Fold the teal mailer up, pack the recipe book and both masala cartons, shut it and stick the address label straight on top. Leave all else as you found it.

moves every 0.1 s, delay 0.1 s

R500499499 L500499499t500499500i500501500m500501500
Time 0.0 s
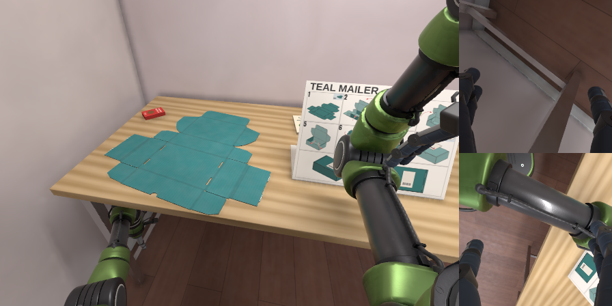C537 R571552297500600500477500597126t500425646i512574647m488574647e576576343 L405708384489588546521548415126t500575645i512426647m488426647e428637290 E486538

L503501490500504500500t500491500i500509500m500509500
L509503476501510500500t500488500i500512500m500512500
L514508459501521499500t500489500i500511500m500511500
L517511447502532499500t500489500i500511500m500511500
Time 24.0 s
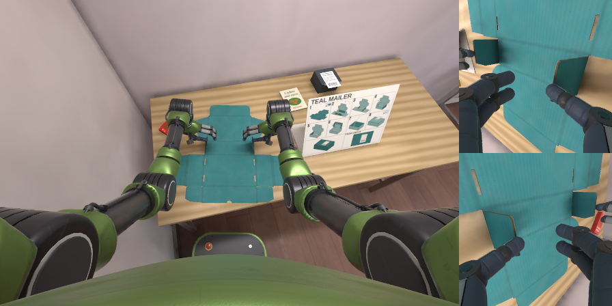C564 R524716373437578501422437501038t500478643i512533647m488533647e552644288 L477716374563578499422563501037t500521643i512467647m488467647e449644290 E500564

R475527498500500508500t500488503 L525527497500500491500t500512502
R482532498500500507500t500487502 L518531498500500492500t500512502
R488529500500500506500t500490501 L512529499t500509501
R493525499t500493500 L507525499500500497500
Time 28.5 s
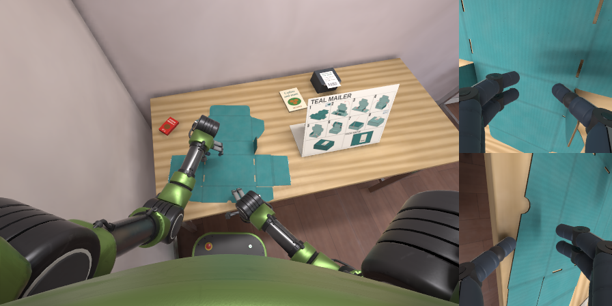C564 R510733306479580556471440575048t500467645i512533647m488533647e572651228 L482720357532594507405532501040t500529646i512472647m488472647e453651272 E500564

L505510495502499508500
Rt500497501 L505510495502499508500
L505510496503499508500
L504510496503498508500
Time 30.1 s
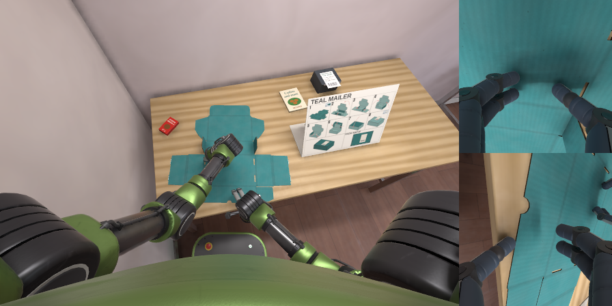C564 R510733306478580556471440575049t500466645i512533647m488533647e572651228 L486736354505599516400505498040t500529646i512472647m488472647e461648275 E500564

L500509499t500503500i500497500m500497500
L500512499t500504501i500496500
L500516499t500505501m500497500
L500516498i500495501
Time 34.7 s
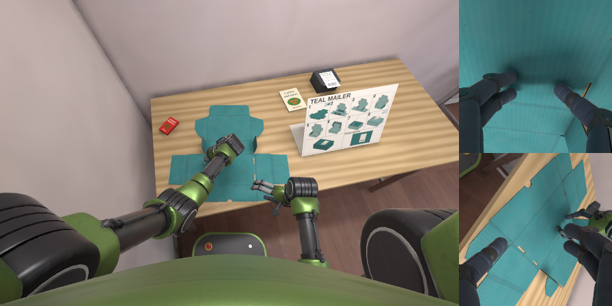C564 R532710310438571533438430535069t500456645i512543647m488543647e554648213 L487736356503598517400503497046t500532646i512469647m488469647e462648279 E500564

R516533511501475501500
R510542518500495501500 Lt500514502
R505535523500512500500
R502521522500519499500
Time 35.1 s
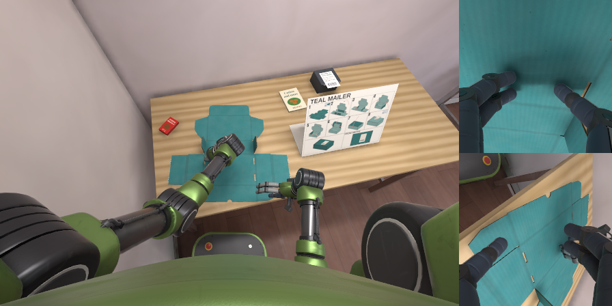C564 R538720312429569512432428512069t500456645i512543647m488543647e550651224 L487736355502599517400503497046t500532646i512468647m488469647e462648279 E500564

R500509515500515499500
Li500492501
hold
hold
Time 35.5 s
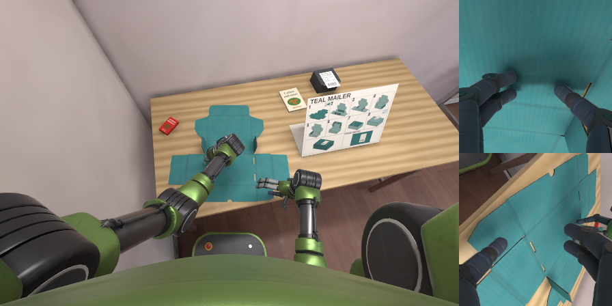C564 R539724317432569523434428522069t500456645i512543647m488543647e551652226 L487736356502599517400503497046t500532646i512468647m488469647e462648279 E500564

hold
Lt500514501
Li500493501
R498501503
R497502505 Li500493502
Lt500513502i500494502
hold
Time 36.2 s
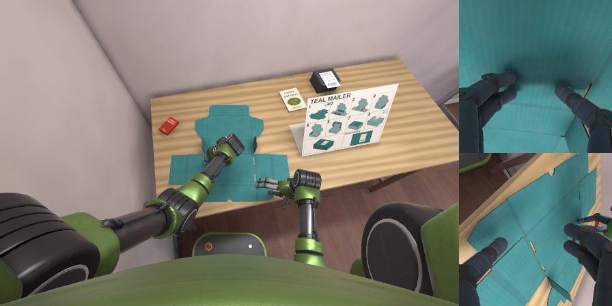C564 R539724317432569523434428522069t500456645i512543647m488543647e551652226 L487736356503599517400503497047t500533645i512468646m488469647e462648279 E500564

hold
hold
R486496498499511499500t500505500i500495500m500495500
R473493493499522498500 Lt500512503
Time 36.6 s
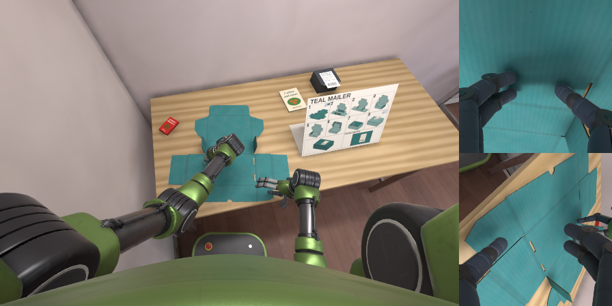C564 R538724318432569524435428523069t500456645i512543647m488543647e551652227 L487736356503599517400503497047t500533645i512468646m488469647e462648279 E500564

R459495488498532498500t500505500i500495500m500495500
R451498485498536498500t500505500i500495500m500495500 Li500495502
R448503484498538498500t500505500i500495500m500495500
R448506485498538498500i500497500m500497500
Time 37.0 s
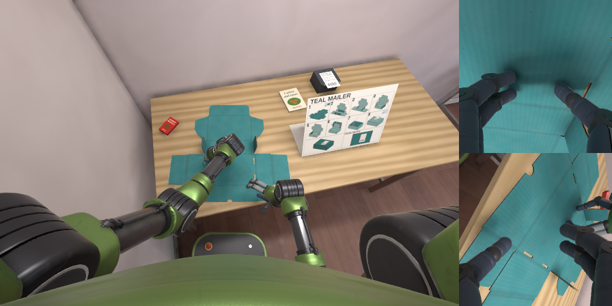C564 R525722314446572544445430546057t500462645i512537647m488537647e558649217 L487736356503598517400503497046t500532645i512468647m488469647e462648279 E500564

R450510486498536499500i500497500m500497500
R454516487498533499500t500508499i500494499m500494499
R461523489498528499500t500501500i500499500m500499500 Li500496502
R473525493499519499500
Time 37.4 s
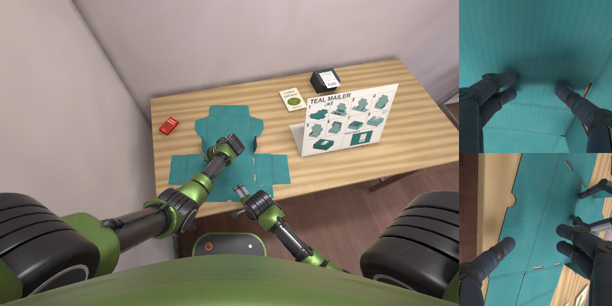C564 R510726309469574560466432565046t500468645i512532646m488532646e574649223 L487736356503599517400503497047t500532646i512468647m488469647e462648279 E500564

R486523497499510500500
R494516501i500501500m500501500
R498510503t500499500
R499504507 Lt500512502i500496501
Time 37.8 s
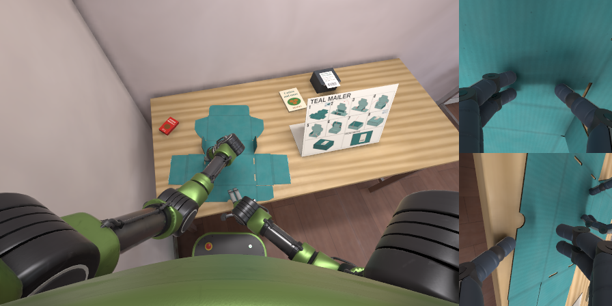C564 R505733308477574563475433569048t500467645i512533647m488533647e574651231 L487736356503599517400503497046t500533646i512468647m488469647e462648279 E500564

R500502510
R499502514t500496501
R499501515
R499501513t500495501 Lt500511502
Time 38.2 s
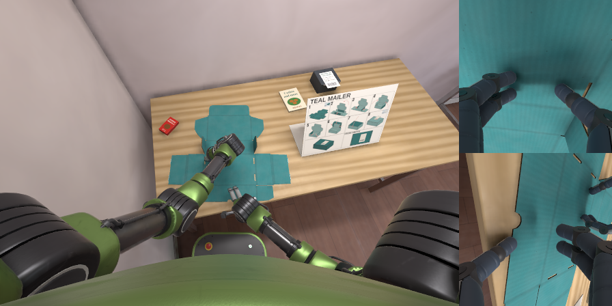C564 R505733310477574563475433570048t500468645i512533647m488533647e572651232 L487736356503598517400503497047t500533646i512468647m488469647e462648279 E500564

Li500497501
hold
R500504509
hold
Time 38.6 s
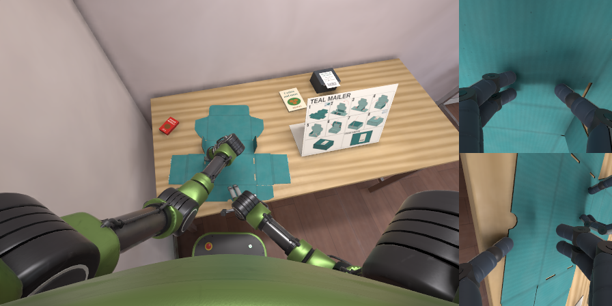C564 R505732312477575562475434571052t500464645i512533647m488533647e571652233 L487736356503598518400503497046t500532646i512468647m488469647e463647280 E500564

Rt500501502
hold
Rt500502502
R499504509 Li500498500
R499504510t500502501
R499503511
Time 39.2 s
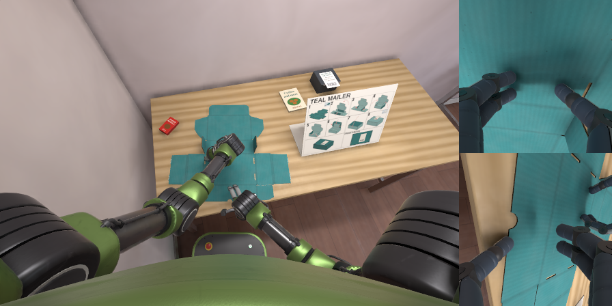C564 R505732312478576561475435572052t500464646i512533647m488533647e570652233 L487736357503598518400503497047t500532646i512468647m488469647e463647280 E500564

R498501511t500502501
R498499510t500503500 Lt500510502
R498496510 Li500499501
R498493509t500506500
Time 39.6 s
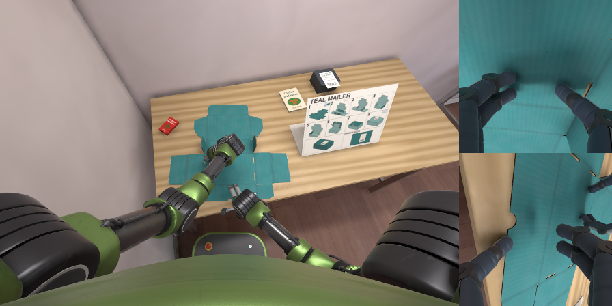C564 R505732312478576561475435571053t500462646i512533647m488533647e570652232 L487736356502598518400503497047t500533646i512468646m488469647e463647280 E500564

R499489509t500508499 Lt500509502
R499486510t500510499
R498483511t500512498
R498482512t500513498 Lt500508502
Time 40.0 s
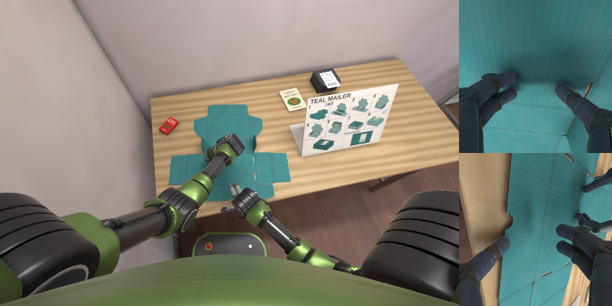C564 R506729313478575562475434571057t500459647i512533647m488533647e570652231 L487736356502598518400503497047t500533646i512468646m488469647e463647279 E500564

R497482514t500515498
R497485514t500516498 Li500500501
R499492508t500501500
Rt500495501 Lt500507502
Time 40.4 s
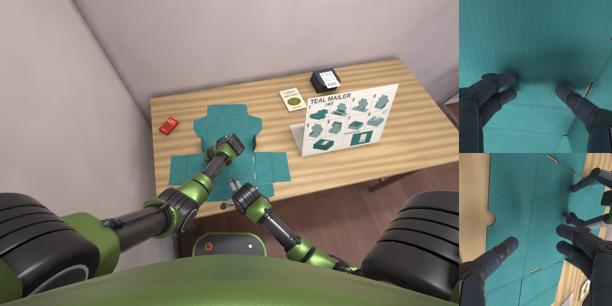C564 R505723316477574563475433570044t500472645i512533647m488533647e569652231 L487736356502598518400503497047t500533646i512468647m488469647e462647279 E500564

Rt500493501
hold
hold
R504490514499492497500t500505500i500496500m500496500 L496502495t500499501i500504500m500504500
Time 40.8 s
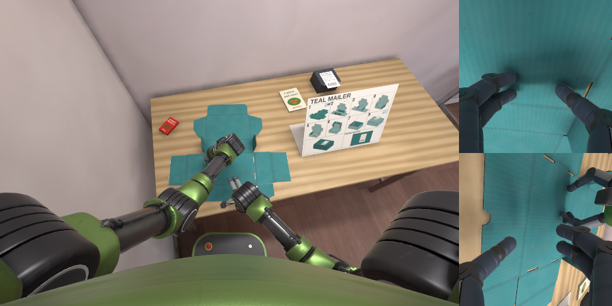C564 R505722317477574563475433570049t500467646i512533647m488533647e569652231 L487736356502598518400503497047t500533646i512468647m488469647e462647279 E500564

R510481529497483493500t500511500i500488500m500488500 L495486496t500490500i500511500m500505500
R517477548496473489500t500503500i500497500m500497500 L493466500499501496500t500489500m500505500
R522480559495468487500t500502500i500498500m500498500 L491448509499501495500t500493499i500506500m500505500
R526485566495465486500t500502500i500498500m500498500 L484448517499501494500t500496499i500503500m500505500
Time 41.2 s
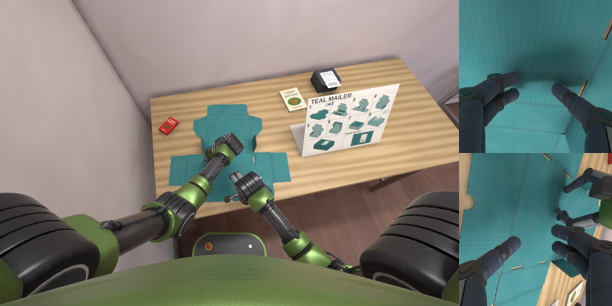C564 R508717323472577557460437566035t500474646i512526647m488526647e565653232 L486732354504599516400504498035t500527646i512476647m488473647e460649274 E500564

R529489568494465485500t500506499i500495499m500495499 L476456527498501492500t500497499i500502500m500502500
R529493569494465485500t500503500i500497500m500497500 L472469533498501492500t500493498i500505499m500503499
R528495568495467485500 L472478535498501492500t500499500i500502500m500501500
R525496563495470487500t500505499i500496499m500496499 L474487532498501493500i500499500m500502500
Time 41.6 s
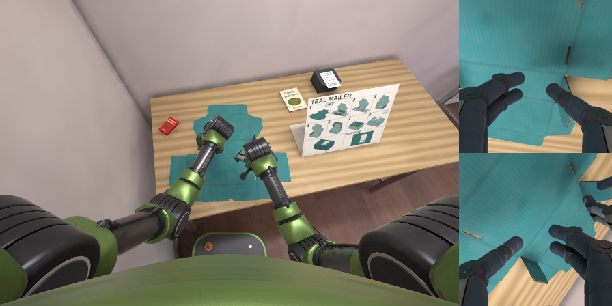C564 R517713346465585539428449546030t500477645i512524646m488524646e553654251 L480717362512598514401513499026t500521645i512479647m488477646e457649276 E500564

R522497556496473488500t500502500i500497500m500497500 L477492527499501494500i500498500
R519498548497476490500t500503499 L480497522499501495500
R517500542497479491500t500506498i500495499m500495499 L483501519500501496500
R515502537498482492500t500499500i500499500m500499500 L485504517500500496500
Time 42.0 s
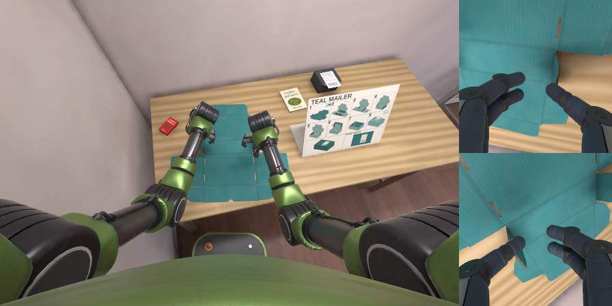C564 R525712365467592523410462521025t500479645i512522646m488522646e549651272 L472714371520597512402520500025t500522645i512479646m488479646e455647281 E500564

R513504534498483493500t500498501 L487508515500500496500
R511508530498485493500 L490511512499500497500
R509511525498486494500 L492514509
R507516517499490496500 L495517505500500499500
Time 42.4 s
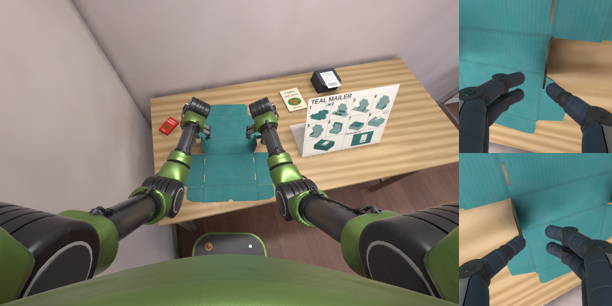C564 R530714377471595513405470503024t500479645i512520646m488520646e547645286 L468716377524596511403525500026t500522645i512479646m488479646e453645287 E500564

R505521509 L497519502
R502526501 L500521498
R500528497 L502521497
R499525496 L501519497
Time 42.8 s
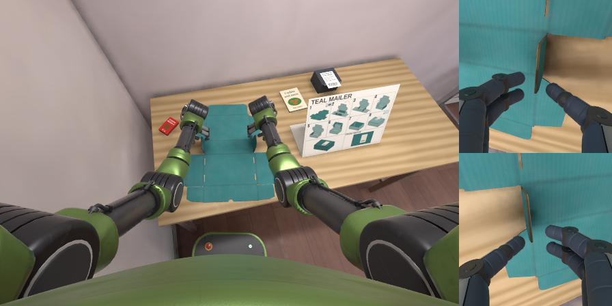C564 R532721381473596509404474495025t500478645i512520646m488520646e546641292 L467722379525596511403526500026t500522645i512479646m488479646e453643290 E500564

R499520498500500499500t500504500i500497500m500497500 L500516498t500497500i500504500m500504500
R500512499t500505500i500496500m500496500 L500510499t500496500m500505500
R500505499 Lt500496500i500504500
Rt500505500i500496500m500496500 Lt500496500i500505500m500505500
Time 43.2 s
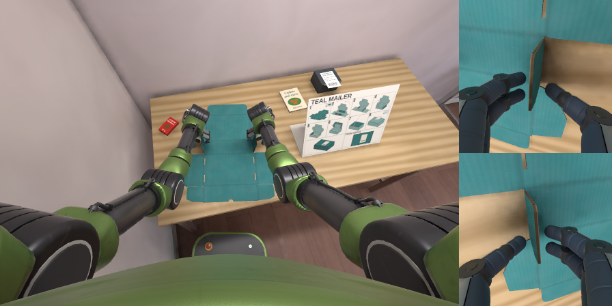C564 R531728381474596509404474495020t500481645i512519646m488519646e545640295 L467728378525596511403526500021t500520645i512481646m488481646e454642291 E500564

R500500498t500505500i500496500m500496500 Lt500496500m500505500
Rt500505500i500496500m500496500 Lt500496500i500505500m500505500
Rt500505500i500496500m500496500 Lt500496500i500505500m500505500
Rt500505500i500496500m500496500 Lt500496500i500505500m500505500
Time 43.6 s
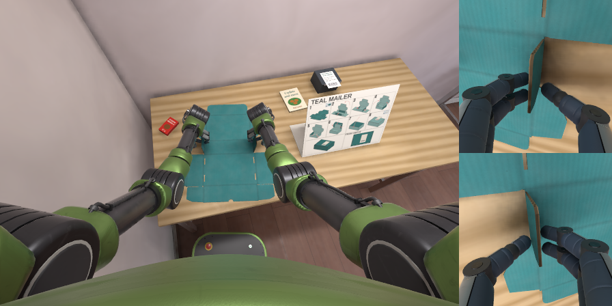C564 R532729381474596509403474495010t500487645i512514646m488514646e545640295 L467728378525596511403526500012t500515645i512486646m488487647e454642291 E500564

Rt500505500i500496500m500496500 Lt500496500i500505500m500505500
Rt500505500i500496500m500496500 Lt500496500i500505500m500505500
Rt500504500i500496500m500496500 Lt500496500i500505500m500505500
Rt500500499i500496500m500498500 Lt500498500i500505500
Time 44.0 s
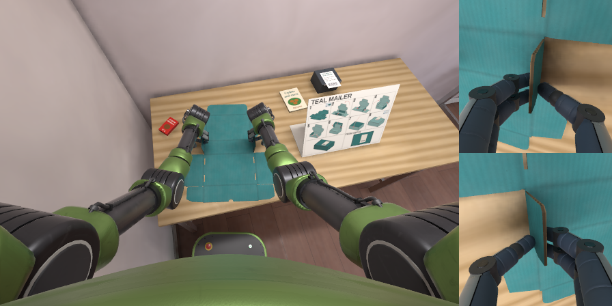C564 R532729381474596509403474495001t500491646i512510646m488510646e545640295 L467728378525596511403526500002t500511645i512491647m488492647e454642291 E500564

Rt500504498i500498499m500498499 Lt500497498i500502498m500503498
Rt500508496i500495498m500495498 Lt500493496i500504497m500505497
Rt500512495i500494497m500493497 Lt500489495i500506496m500507496
Rt500511495i500493497m500493497
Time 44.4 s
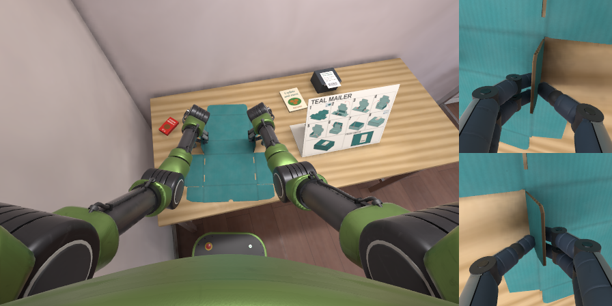C564 R532729381474596509403474495000t500492645i512509647m488509646e545640295 L467728378525596511403525500000t500510645i512493646m488494646e454642291 E500564

Lt500491496
Ri500492497m500492497
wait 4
R501498498
R501498497 L500499500
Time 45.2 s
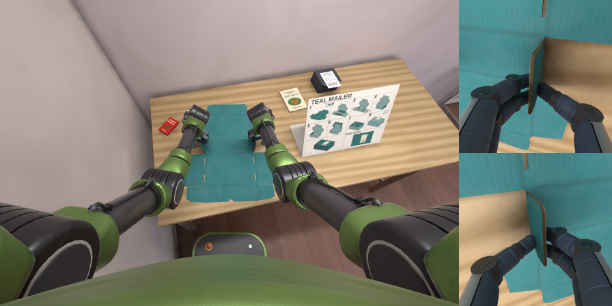C564 R532729381474596509403474495000t500493645i512509646m488509646e545640295 L467729378525596511403525500000t500509644i512493646m488494646e454642291 E500564

hold
hold
hold
hold
B492499500
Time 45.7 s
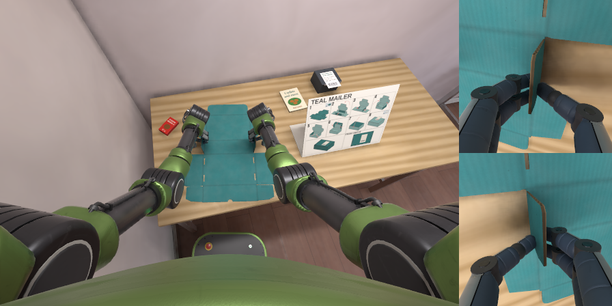C564 R532729380474596509403474495000t500493645i512509646m488509646e545640294 L467729379525596511403525500000t500509644i512493646m488493646e454642292 E500564

B478498500
R501497497 B468497500
Lm500508497 B469497500
B481498500
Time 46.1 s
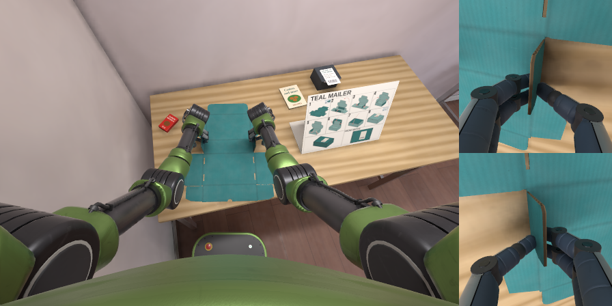C564 R532729378474596509403474495000t500493645i512509646m488509646e546641291 L467729377525596511403526500000t500508644i512493646m488493646e454642288 E500564

hold
hold
hold
hold
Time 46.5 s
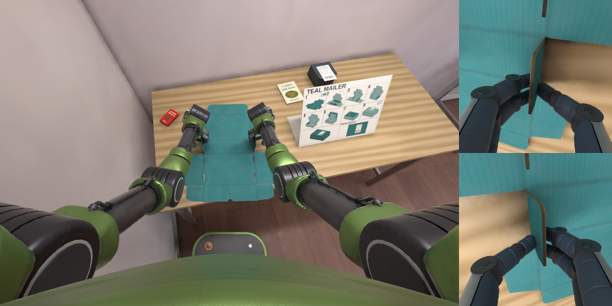C564 R532728382474596510403474495000t500493645i512509647m488509646e545640298 L467728380525596512403525500000t500509644i512493646m488493646e454642295 E500564

hold
hold
hold
hold
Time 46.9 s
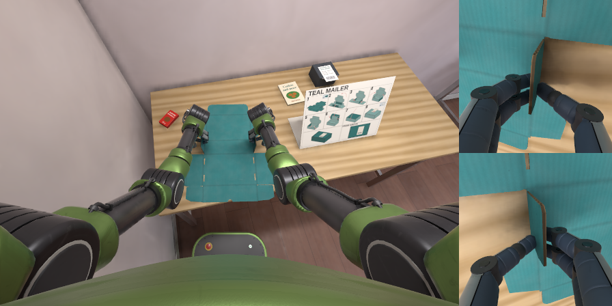C564 R532728380474596509403474495000t500494645i512509647m488509646e545641293 L467728378525596511403526500000t500508644i512493646m488493646e454642291 E500564

hold
Ri500491496 Li500506498m500509496
hold
hold
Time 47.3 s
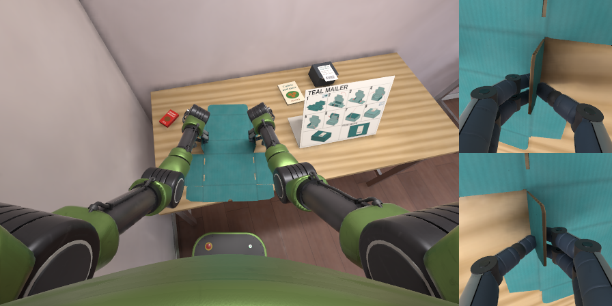C564 R532729380474596509403474495000t500493645i512509646m488509646e545640294 L467729379525596511403525500000t500508644i512493646m488493646e454642292 E500564

R502498495500501500500 L502498497500501500500
R504498494 L504498497500502500500
R506499492500502500500 L505499498
R506499492500502500500t500509496m500492496 L506499498500502500500
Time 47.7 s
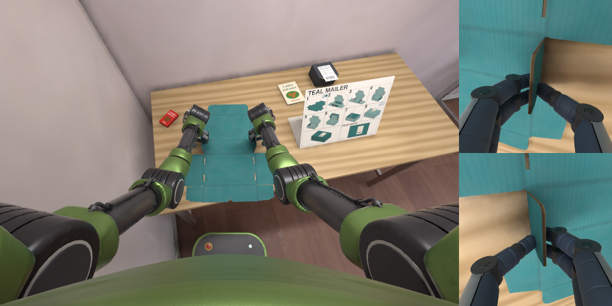C564 R532728380474596509403474496000t500493645i512509646m488509646e546641294 L467728378525596511403525501000t500508644i512493646m488493646e454642292 E500564

R504500494500502500500
R502499497t500507497i500493497m500494497 Lt500494498i500505498m500507497
Rt500502499i500498499m500498499 Lt500498499i500502499m500502499
Rt500499500i500501500m500501500 Lt500501500i500499500m500499500
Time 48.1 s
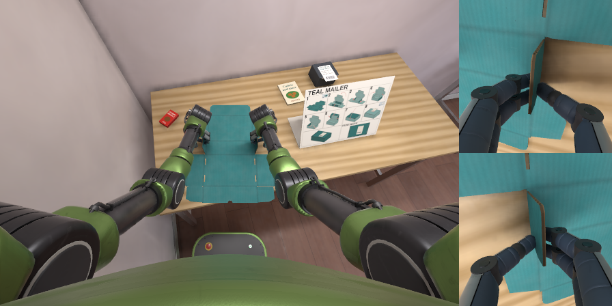C564 R534728378474596510403474498000t500493645i512509646m488509646e546642291 L469728378526596510403525502000t500509644i512493646m488493646e454642291 E500564

Rt500498500i500502500m500502500 Lt500502500i500498500m500498500
Rt500497500i500503500m500504500 Lt500503500i500496500m500497500
Rt500496500i500504500m500504500 Lt500504500i500495500m500496500
Rt500492500i500507500m500506500 Lt500507500i500493500m500492500
Ri500505500 Lt500505500
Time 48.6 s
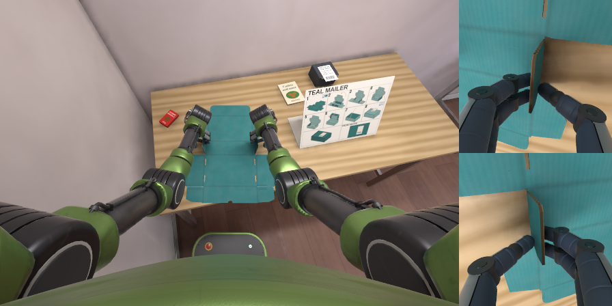C564 R534728378474596510403474498005t500490645i512512647m488512646e546642291 L469728378526596510403525502005t500512645i512489646m488490647e454642291 E500564

Rt500494500 Li500496500
Lt500502501
R500496499t500495500i500504500m500504500
R500483499t500488500i500512500m500512500
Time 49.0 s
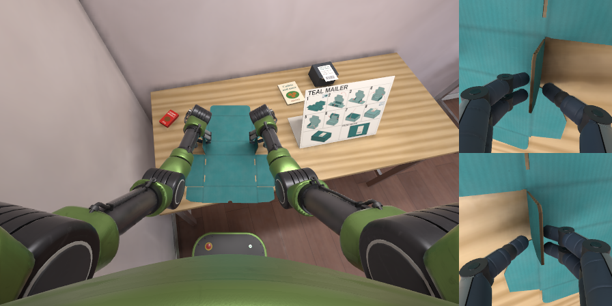C564 R534728378474596510403474498017t500482645i512517647m488516646e546642291 L469728378526596510403525502016t500517645i512484646m488484647e454642292 E500564

R500468497500501500500t500484500i500516500m500516500 L500497499
R497455489501506502500 L500485499
R493451478502512504500t500493500 L501470498t500504500i500495501m500495500
R488464460503520507500 L503455495501500501500t500512500i500487501m500487500
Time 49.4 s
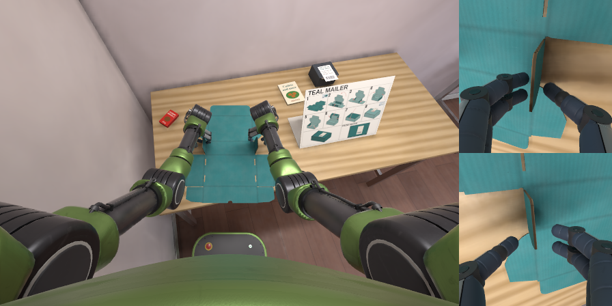C564 R534722378474596510403474498040t500470646i512528647m488528646e547644288 L469728378526596510403525502018t500518646i512484646m488483647e454642291 E500564

R483481444503526509500 L508450488501500503500m500488500
R481497434503529511500 L518466475502499506500i500491500
R479505431503530511500 L527489462502497509500
R480510431503529511500 L533513455503497510500
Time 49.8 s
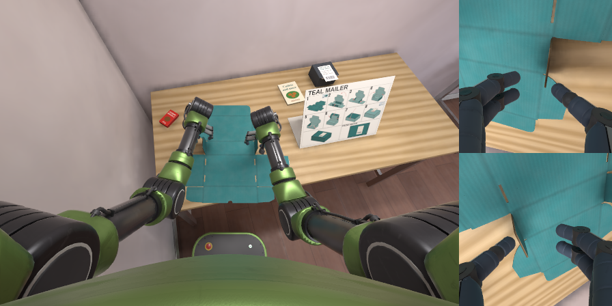C564 R529711362470593522409465523049t500466646i512533647m488533646e550651270 L471713375523597511403523502040t500529646i512472647m488472647e455646284 E500564

R479513432503529510500 L533526454503497510500
R480515432503528510500 L530536458502497510500
R479516433503528510500 L526542462502497508500
R479517434503528510500 L519544474501498506500
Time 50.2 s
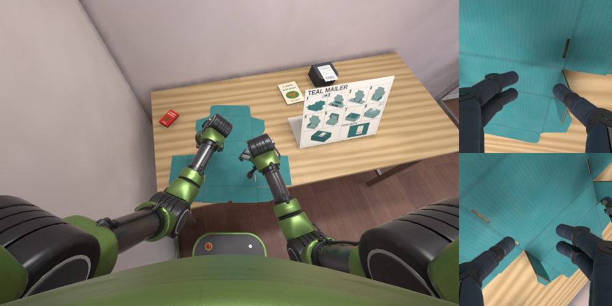C564 R521715340469588536427454550049t500466646i512533647m488533646e555654248 L481720361511598515401511499042t500530646i512471647m488471647e458649275 E500564

R480518436503527510500 L511543484
R481519438503526510500 L505536493
R482520442503524509500 L501527497500500500500t500502500i500498500m500498500
R486523454502519507500 L500520498
